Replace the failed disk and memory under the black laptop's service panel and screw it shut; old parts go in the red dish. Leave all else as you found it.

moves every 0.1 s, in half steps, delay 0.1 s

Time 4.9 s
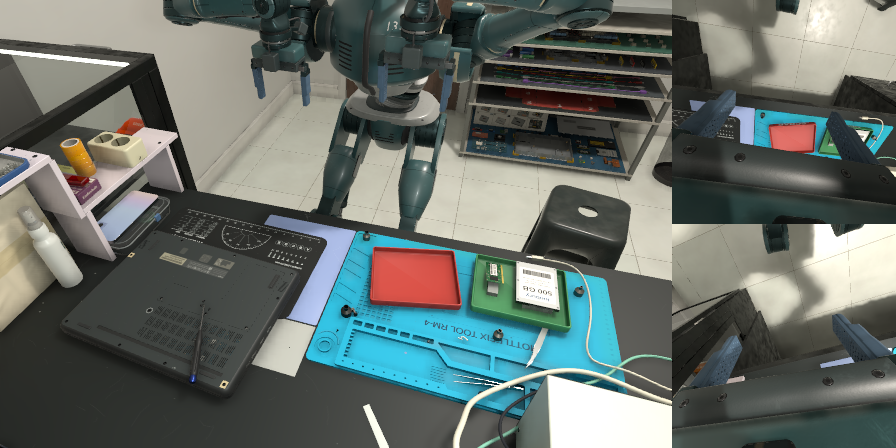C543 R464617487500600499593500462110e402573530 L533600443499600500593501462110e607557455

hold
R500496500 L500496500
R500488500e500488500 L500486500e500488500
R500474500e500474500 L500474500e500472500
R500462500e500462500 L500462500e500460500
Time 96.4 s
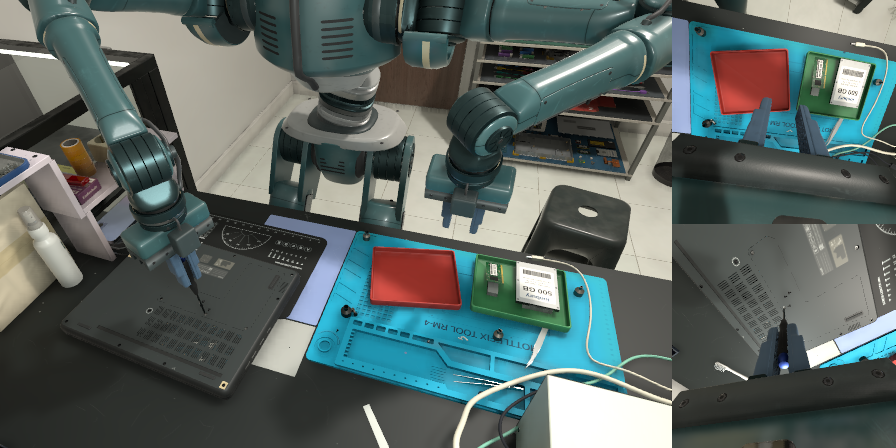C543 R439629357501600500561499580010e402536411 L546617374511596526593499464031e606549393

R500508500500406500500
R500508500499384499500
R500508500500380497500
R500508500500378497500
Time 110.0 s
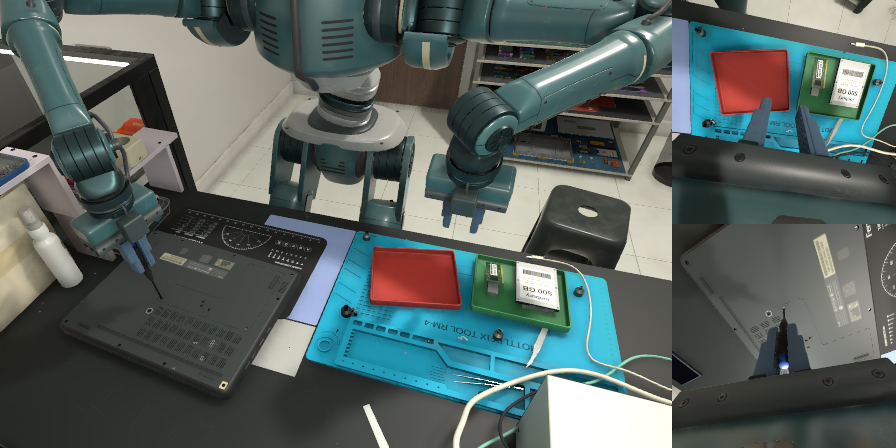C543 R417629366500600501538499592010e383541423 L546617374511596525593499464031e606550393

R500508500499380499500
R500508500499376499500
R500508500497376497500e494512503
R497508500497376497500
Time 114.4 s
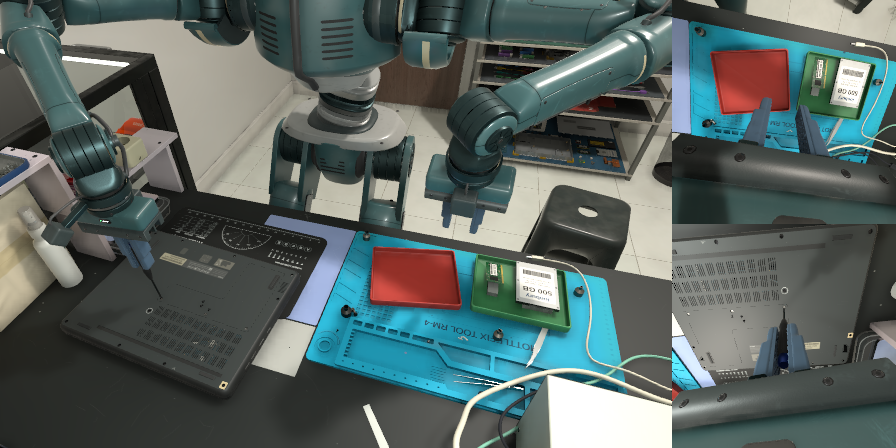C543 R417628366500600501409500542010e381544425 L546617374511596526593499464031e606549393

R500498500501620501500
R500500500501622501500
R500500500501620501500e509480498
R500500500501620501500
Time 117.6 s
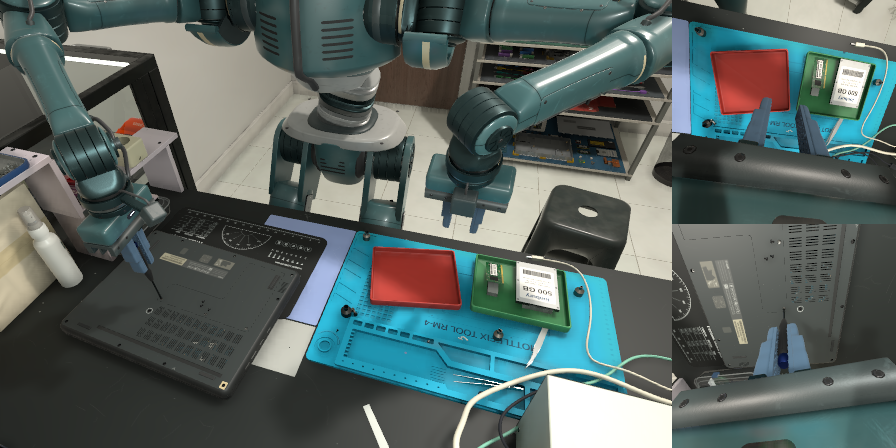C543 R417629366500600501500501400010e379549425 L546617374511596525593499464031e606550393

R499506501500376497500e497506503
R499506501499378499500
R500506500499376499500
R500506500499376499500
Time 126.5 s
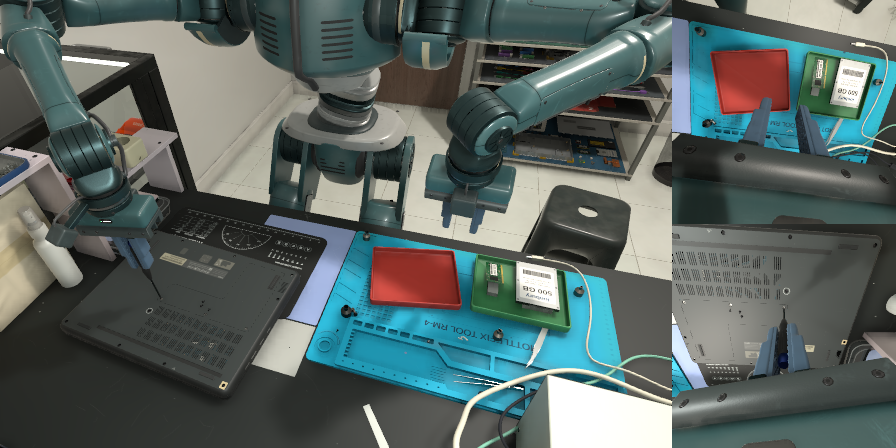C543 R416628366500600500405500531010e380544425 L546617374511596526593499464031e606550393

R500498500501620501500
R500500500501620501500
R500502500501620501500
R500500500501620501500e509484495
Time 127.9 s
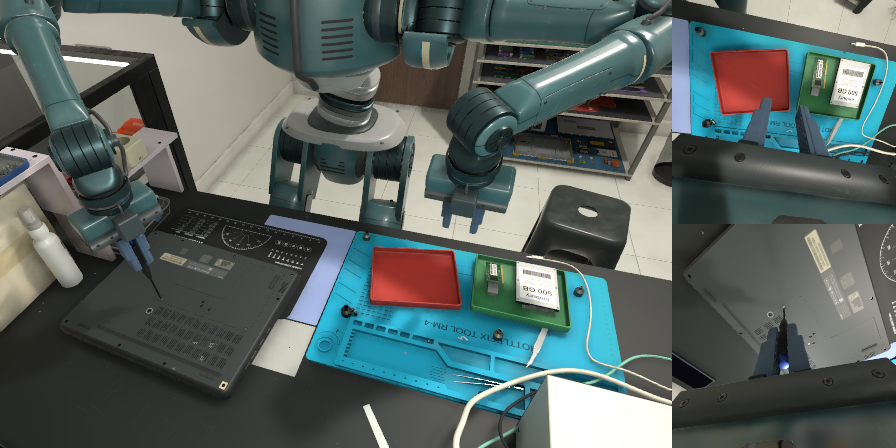C543 R416628366500600501566499575010e383539424 L546617374511596526593499464031e606550393

R500514500500492500500
R500510500499452499500
R500508500499406499500
R500508500499382499500e494514503
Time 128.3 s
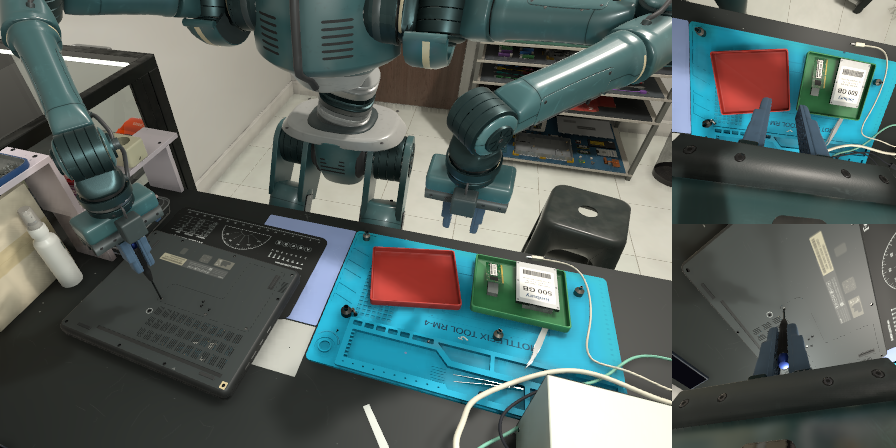C543 R416629366500600501555499583010e383540423 L546617374511596525593499464031e606549393

R500508500499380499500e494512503
R500508500499378499500e493514504
R499508501499376499500e493514504
R499508501500378497500
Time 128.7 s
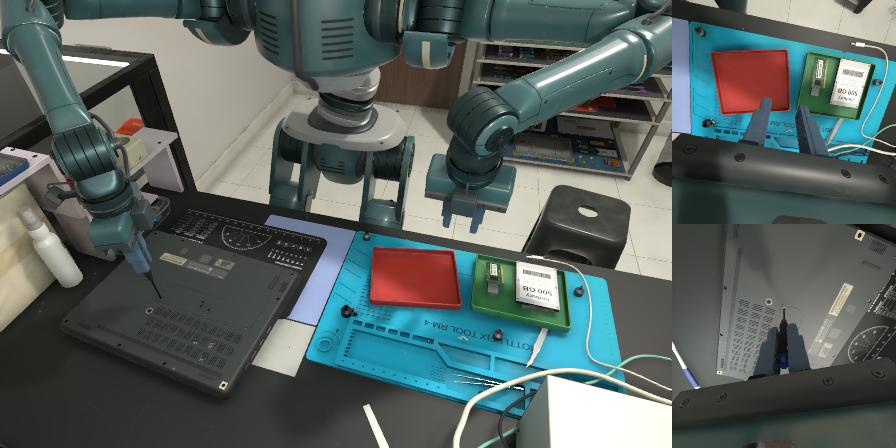C543 R417629365500600501462499592010e381543424 L546617374511596525593499464031e606550393

R499508501500378497500
R499508501499378499500
R499508501499378499500
R500508500499378499500e496508504
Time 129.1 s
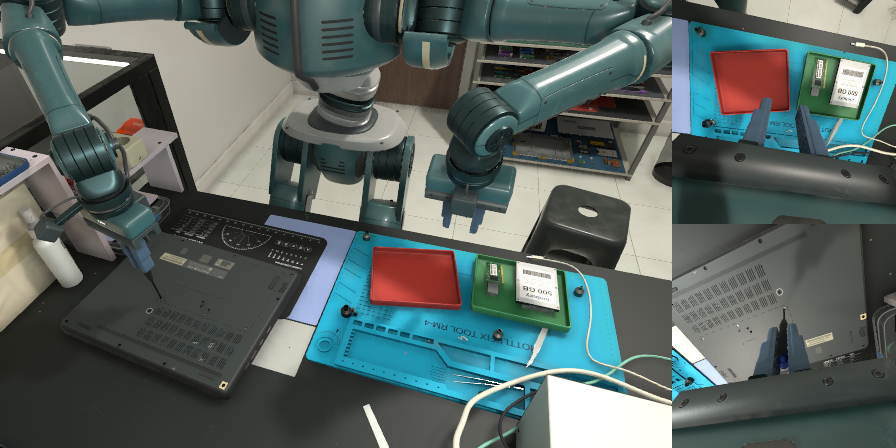C543 R417629365500600501408500540010e380546425 L546617374511596525593499464031e606550393

R500508500499378499500e497506503
R500508500499378499500e496508504
R499508501499378499500
R499508501499378499500
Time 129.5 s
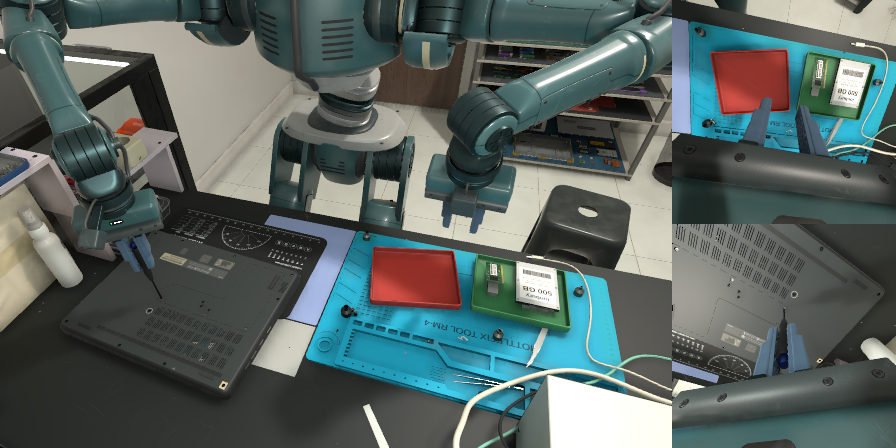C543 R417629366500600501417500445010e380548425 L546617374511596525593499464031e606550393

R499508501499378499500
R500508500499376499500
R499508499500378497500e499506501
R499508499500378497500
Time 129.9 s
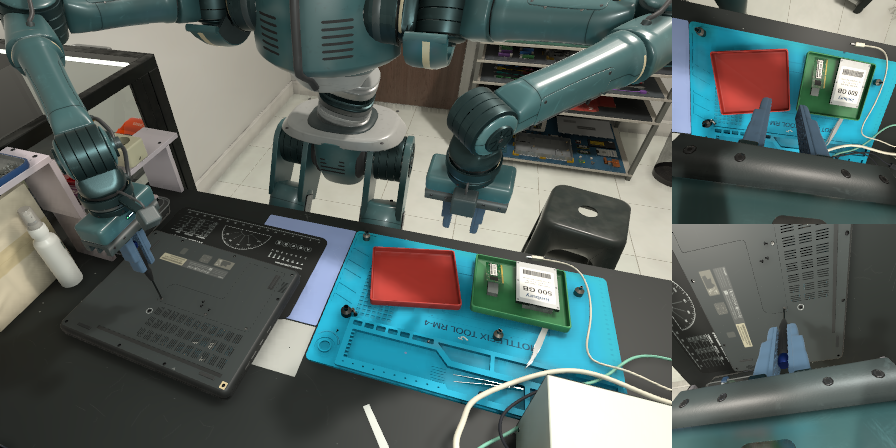C543 R417629366500600501490501400010e379549426 L546617374511596525593499464031e606550393

R500508500497376497500
R500508500497378497500
R500508500497378497500
R500508500499378499500e499504501
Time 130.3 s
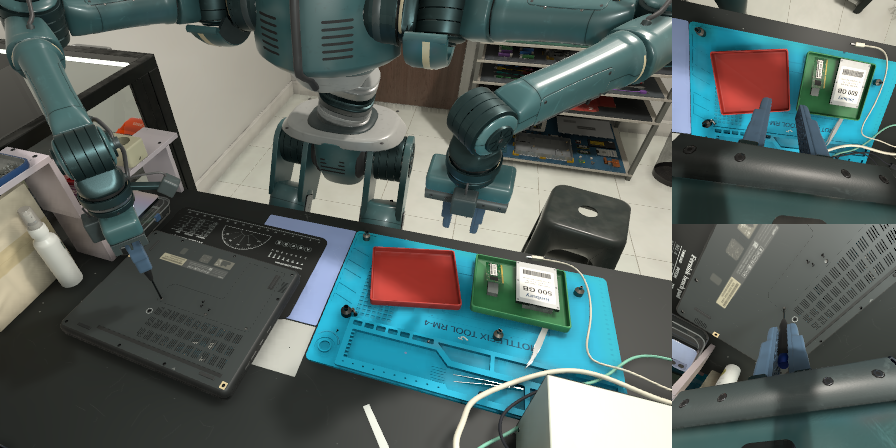C543 R417629366500600501571500429010e378551426 L546617374511596525593499464031e606550393

R500508500499378499500e500502500
R500508500499378499500e499506501
R499506501499384499500e497506503
R499500501499426499500
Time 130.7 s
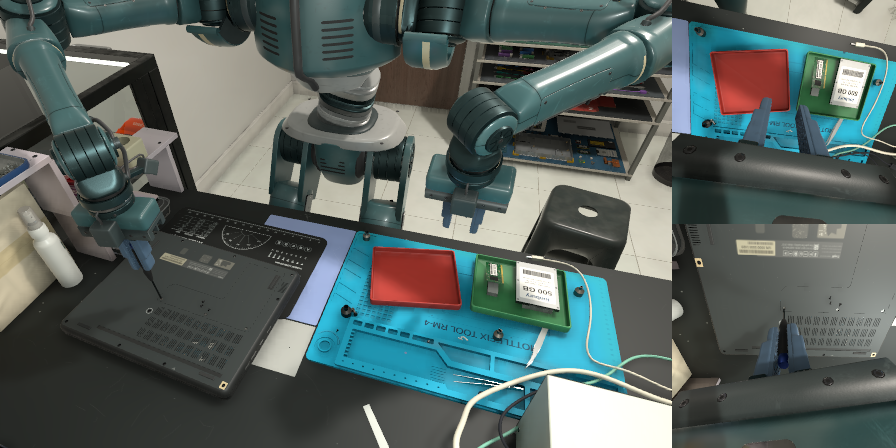C543 R417629366500600501600500510010e378552426 L546617374511596525593499464031e606550393

R500492500499480499500
R500492500500544500500
R500494500501592501500
R500498500501614501500
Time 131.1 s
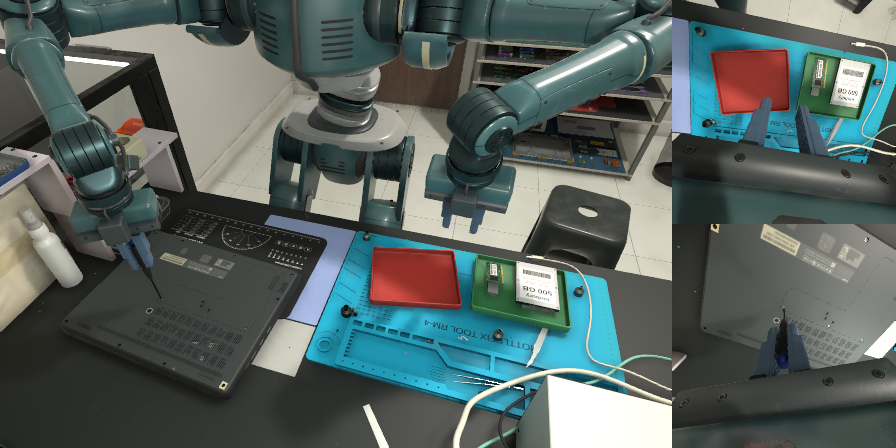C543 R417628366500600500599500517010e378551427 L546617374511596526593499464031e606549393

R500500500501620501500
R500500500501622501500e504490496
R500500500501620501500
R500500500501620501500
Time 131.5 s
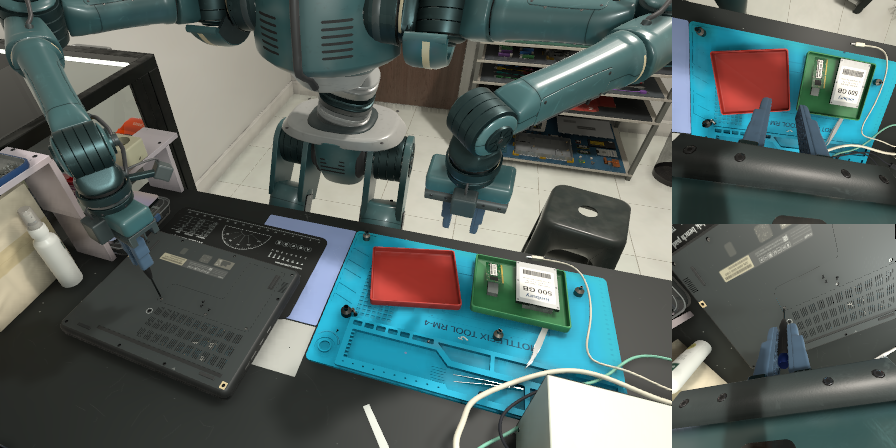C543 R417628366500600501577500436010e378550426 L546617374511596526593499464031e606550393

R500500500501622501500
R499500499501620501500e504492496
R500500500501620501500
R501500499500622503500
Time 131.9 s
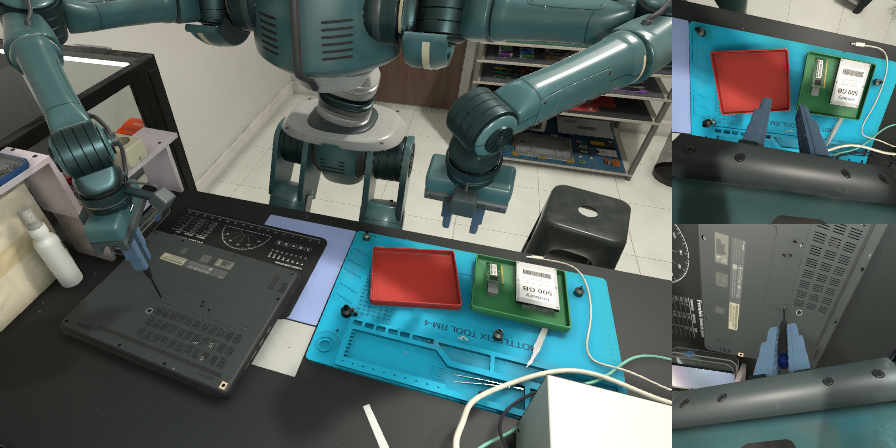C543 R416628366500600501500501400010e379549426 L546617374511596526593499464031e606550393

R501500499500620503500
R500500500501620501500e503486500
R499500501501620501500
R500500500501620501500
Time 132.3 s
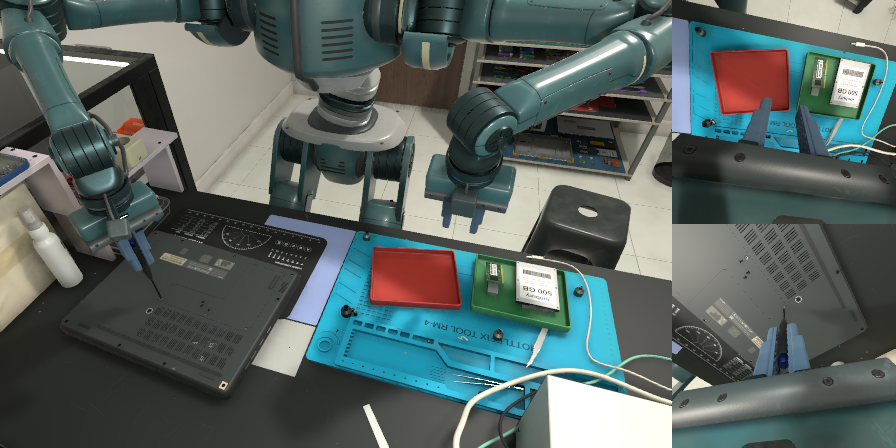C543 R417628366500600501422501437010e379547425 L546617374511596526593499464031e606550393

R500500500501622501500
R500500500500620503500
R500500500500620503500e506484497
R500500500501620501500
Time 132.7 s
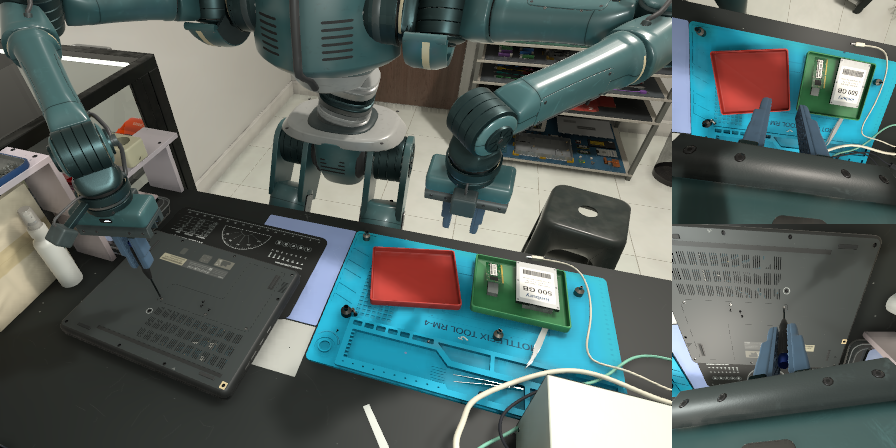C543 R417628366500600501405500531010e380544425 L546617374511596526593499464031e606550393

R500500500501620501500
R500500500501622501500
R500500500501622501500
R500500500501620501500e510484494
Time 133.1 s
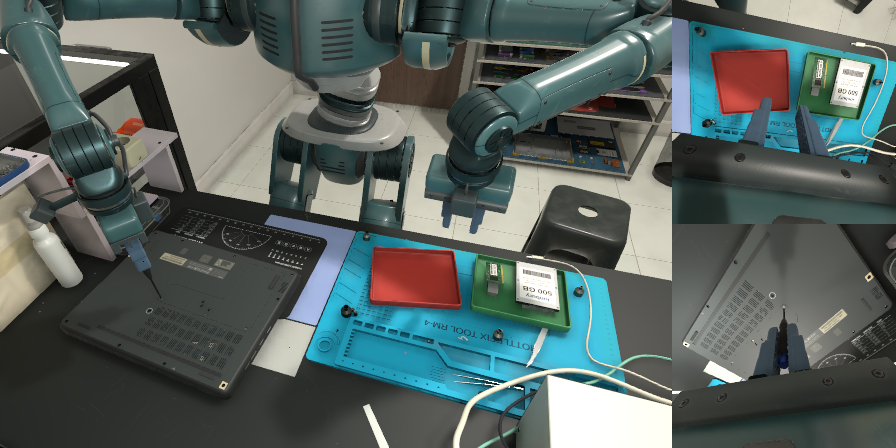C543 R417628366500600501454500589010e381542425 L546617374511596526593499464031e606550393

R500500500501620501500
R500500500501622501500
R500500500501612501500
R500500500500572500500
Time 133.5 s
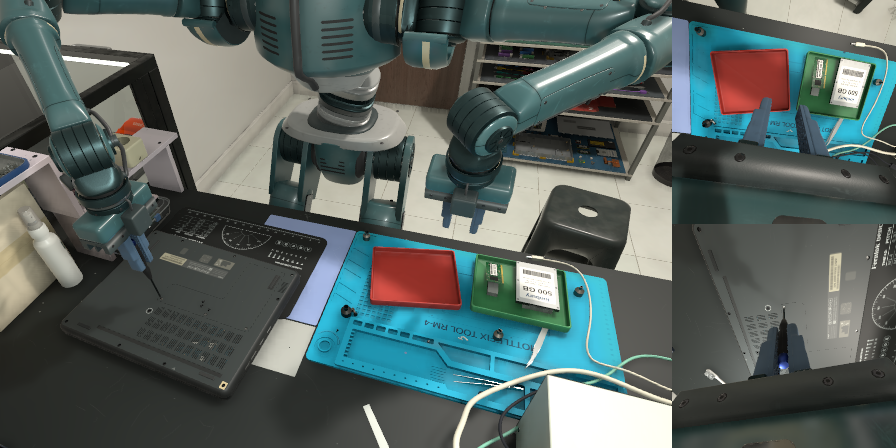C543 R416628366500600501549499587010e383539424 L546617374511596526593499464031e606550393

R500500500500528500500
hold
hold
R500506500
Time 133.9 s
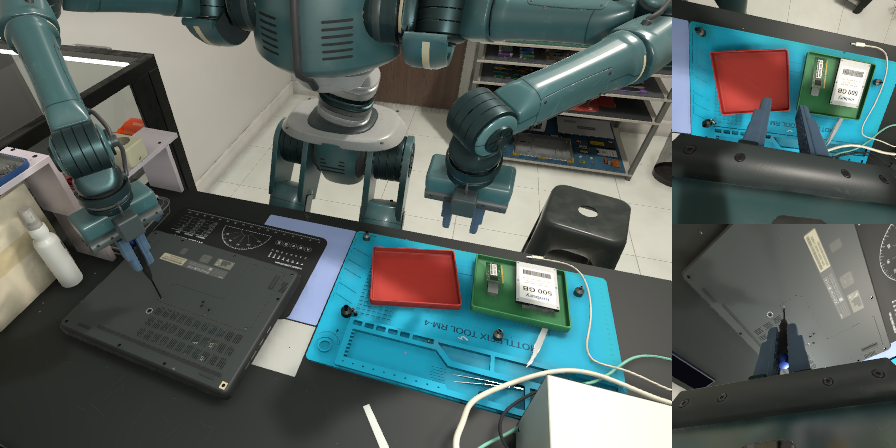C543 R417628366501600501567499574010e384538424 L546617374511596526593499464031e606550393

R500514500500492500500
R500512500500450500500
R500508500499406499500e496510501
R499508501499384499500
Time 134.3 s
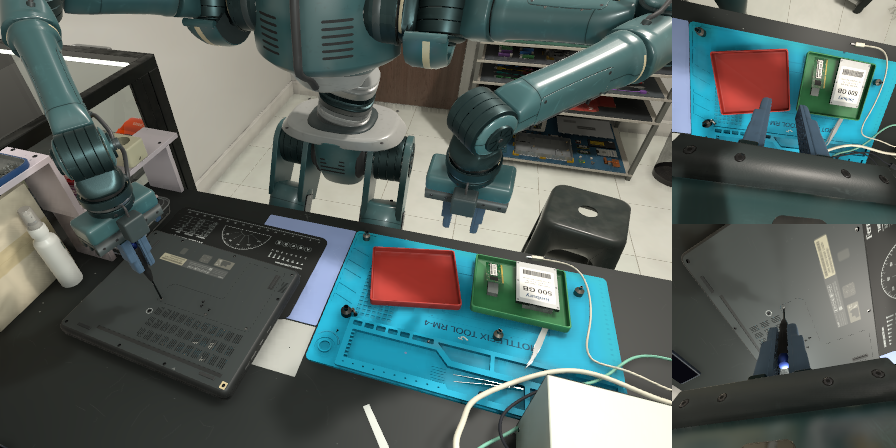C543 R417629366500600501538499593010e383540423 L546617374511596525593499464031e606549393

R499508501499378499500
R500508500499378499500
R500508500499378499500
R500506500499378499500
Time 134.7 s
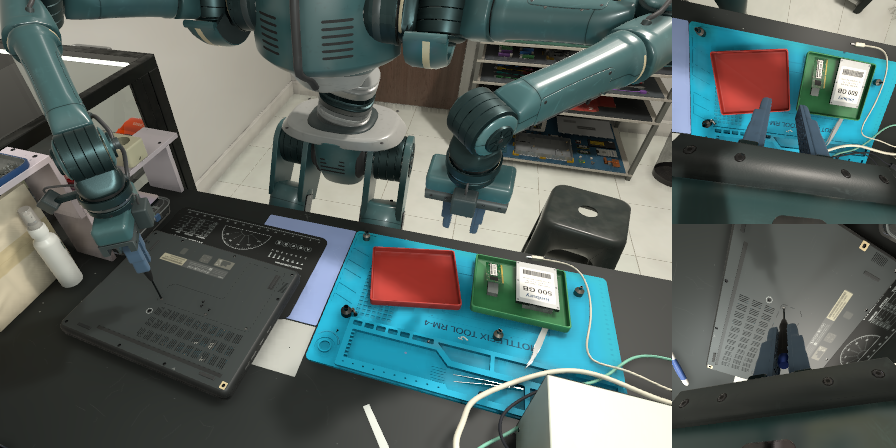C543 R417629366500600501463499593010e382542424 L546617374511596525593499464031e606549393

R499506501499376499500e496512501
R500506500497376497500
R500506500497378497500
R500506500499378499500
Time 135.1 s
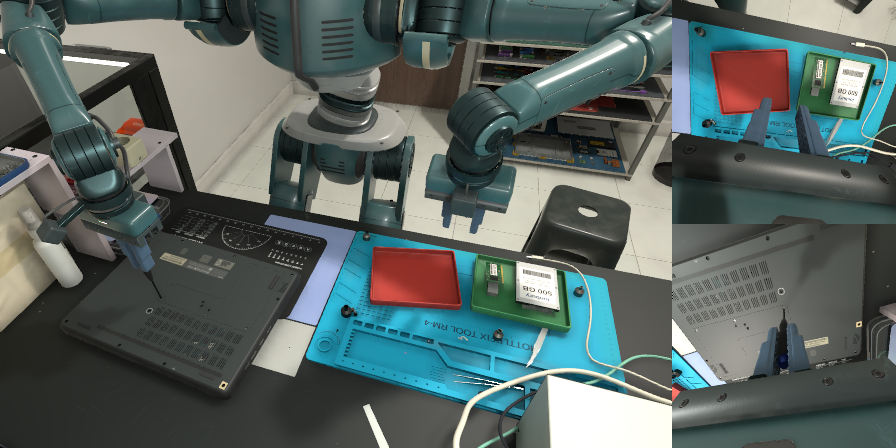C543 R417629366500600501402500519010e380545425 L546617374511596525593499464031e606550393

R500506500499378499500e499512499
R500506500499378499500
R500506500500378497500
R500506500500378497500
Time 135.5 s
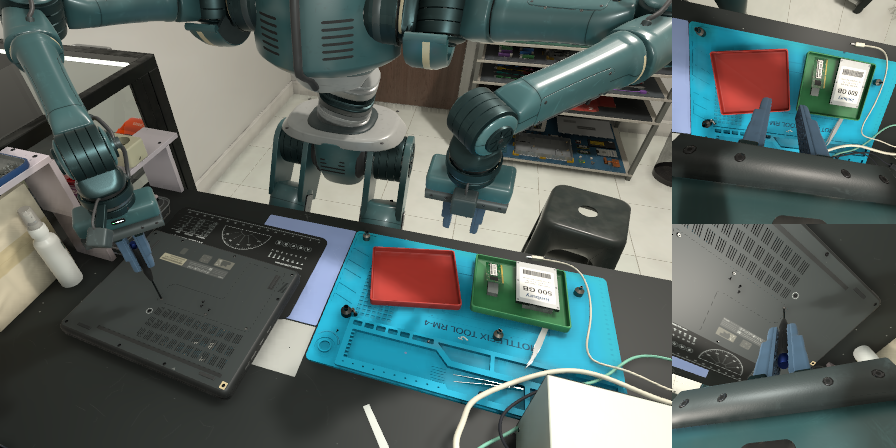C543 R417629366500600501417500445010e380547425 L546617374511596525593499464031e606550393

R499506501499378496500e494508505
R499506501497378497500
R500506500499378499500
R500506500499378499500
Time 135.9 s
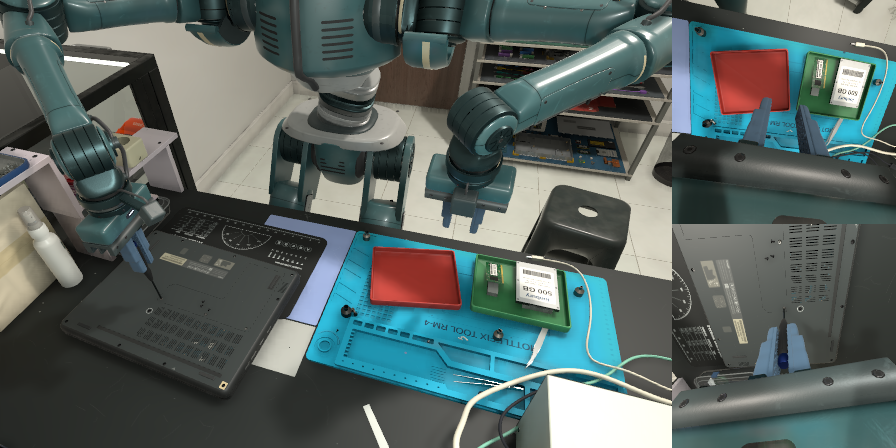C543 R417629366500600501500501400010e379549426 L546617374511596525593499464031e606550393

R500506500499376499500e497506503
R500506500499378499500
R500506500499376499500
R499506501500378497500
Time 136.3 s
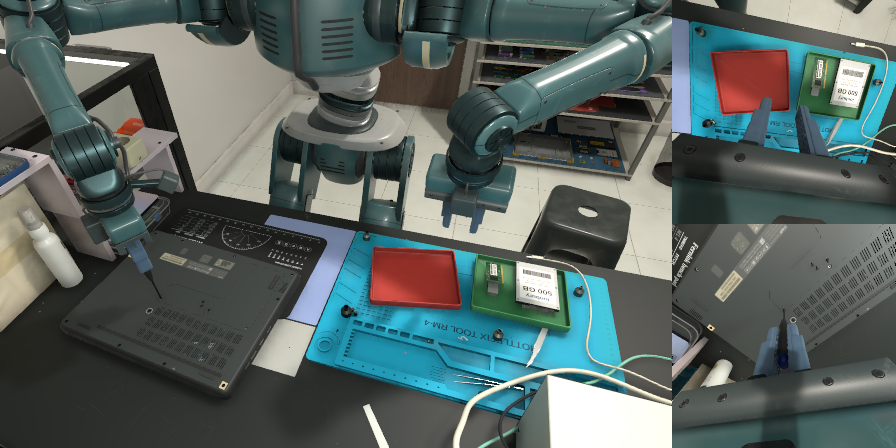C543 R417629366500600501578500437010e378551426 L546617374511596525593499464031e606549393

R499506501500378497500e499506501
R499506501499378499500
R500506500499386499500
R500504500500428500500
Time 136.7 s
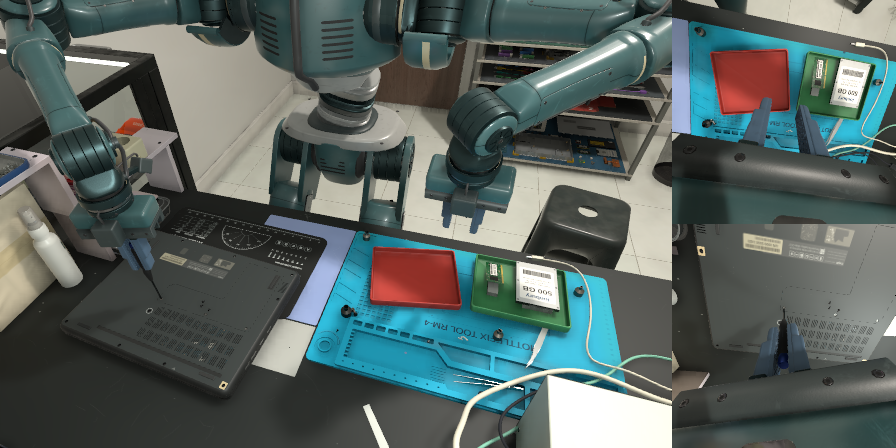C543 R417629366501600501598499519010e378552426 L546617374511596525593499464031e606550393

R500502500500472500500
R503500500
R504500499500498500500
R507500499
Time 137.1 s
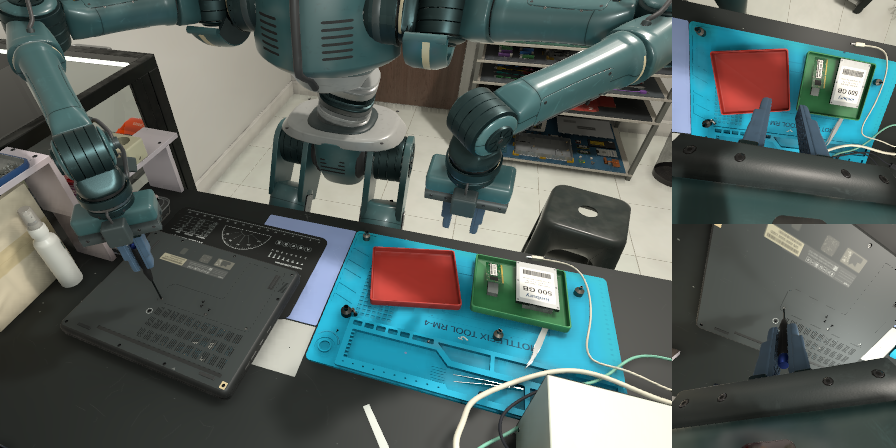C543 R417629365500600501595499531010e378552426 L546617374511596526593499464031e606550393

R506498497
R506496497
R506494497
R506494497
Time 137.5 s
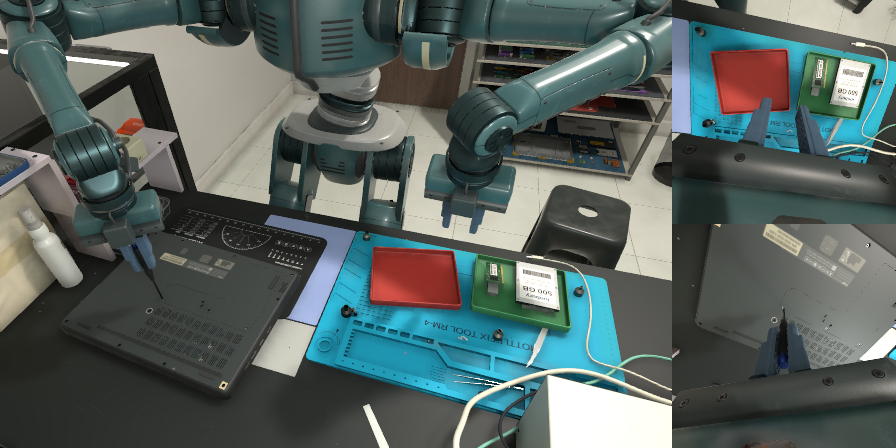C543 R418628365500600501595499531010e379552425 L546617374511596526593499464031e606550393

hold
hold
hold
R500494500 L484506501499500501485
R503488503500504500500 L463512501496500501500
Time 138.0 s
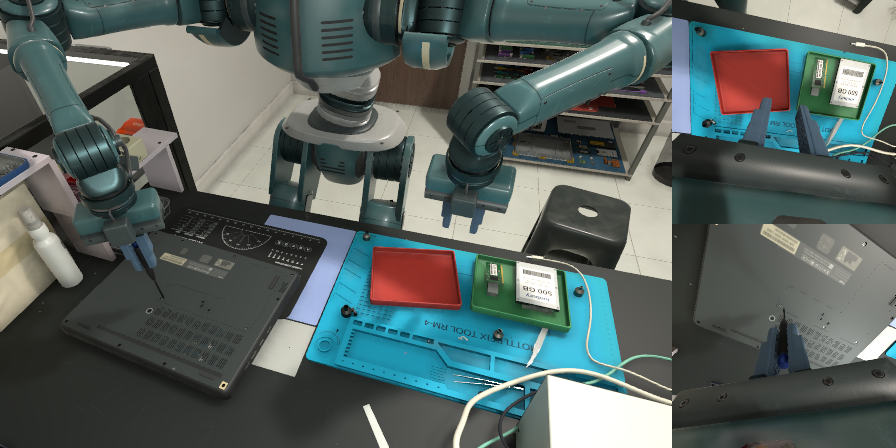C543 R418628365500600501595499531010e379552425 L546617374511596525593499464031e605549393

R506484510496518498500 L435520502494500503500
R513486518492536497500 L411528502491500502500
R525492528486558491500e477484528 L398532503491500502500e415482426
R535500539484576488500 L392534502491500505500e408484430
